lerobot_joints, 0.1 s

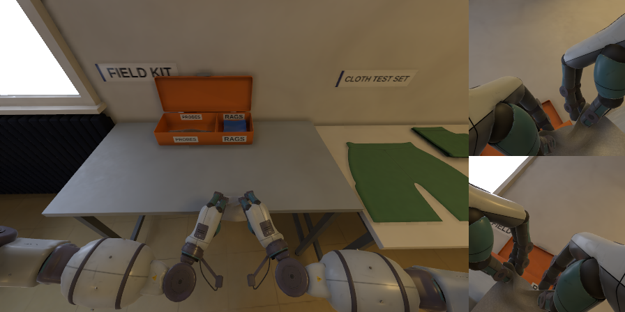R joints 53 53 -89 132 -68 -64 103, 508 -37 888, 78 31 -54, 51 19 84, 0, tips 23 50 152, 30 70 154, 6 69 154. L joints 69 50 -110 130 -70 -78 109, 507 42 886, 82 -29 -50, -47 16 -87, 0, tips 22 -52 150, 29 -71 153, 6 -70 153. Torso joints 482. Base. Head 0 45. Camera 196 0 1447, 71 0 -71, 0 -100 0
{"right_j1.pos": 53.1, "right_j2.pos": 53.1, "right_j3.pos": -89.5, "right_j4.pos": 131.6, "right_j5.pos": -68.4, "right_j6.pos": -63.8, "right_j7.pos": 103.4, "right_grip.pos": 0, "right_thumb_x.pos": 22.7, "right_thumb_y.pos": 50.1, "right_thumb_z.pos": 151.8, "right_index_x.pos": 30.1, "right_index_y.pos": 70.1, "right_index_z.pos": 154.4, "right_middle_x.pos": 5.6, "right_middle_y.pos": 68.5, "right_middle_z.pos": 153.6, "left_j1.pos": 69.5, "left_j2.pos": 50.5, "left_j3.pos": -109.8, "left_j4.pos": 130.2, "left_j5.pos": -69.6, "left_j6.pos": -78.0, "left_j7.pos": 108.9, "left_grip.pos": 0, "left_thumb_x.pos": 22.2, "left_thumb_y.pos": -51.7, "left_thumb_z.pos": 150.5, "left_index_x.pos": 28.9, "left_index_y.pos": -71.3, "left_index_z.pos": 153.5, "left_middle_x.pos": 6.2, "left_middle_y.pos": -70.0, "left_middle_z.pos": 152.7, "t1.pos": 481.6, "forward.pos": 0.0, "left.pos": 0.0, "turn_left.pos": 0.0, "pan.pos": 0.1, "tilt.pos": 45.1}

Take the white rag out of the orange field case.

{"right_j1.pos": 52.9, "right_j2.pos": 53.1, "right_j3.pos": -89.5, "right_j4.pos": 131.6, "right_j5.pos": -68.0, "right_j6.pos": -63.7, "right_j7.pos": 103.3, "right_grip.pos": 0, "right_thumb_x.pos": 24.4, "right_thumb_y.pos": 67.9, "right_thumb_z.pos": 144.8, "right_index_x.pos": 29.3, "right_index_y.pos": 55.1, "right_index_z.pos": 148.4, "right_middle_x.pos": 6.1, "right_middle_y.pos": 62.1, "right_middle_z.pos": 150.6, "left_j1.pos": 69.2, "left_j2.pos": 50.4, "left_j3.pos": -109.8, "left_j4.pos": 130.1, "left_j5.pos": -69.4, "left_j6.pos": -77.9, "left_j7.pos": 109.0, "left_grip.pos": 0, "left_thumb_x.pos": 23.3, "left_thumb_y.pos": -65.6, "left_thumb_z.pos": 145.0, "left_index_x.pos": 29.4, "left_index_y.pos": -59.8, "left_index_z.pos": 149.2, "left_middle_x.pos": 5.8, "left_middle_y.pos": -66.5, "left_middle_z.pos": 150.9, "t1.pos": 481.6, "forward.pos": 0.0, "left.pos": 0.2, "turn_left.pos": 0.0, "pan.pos": 0.1, "tilt.pos": 45.0}
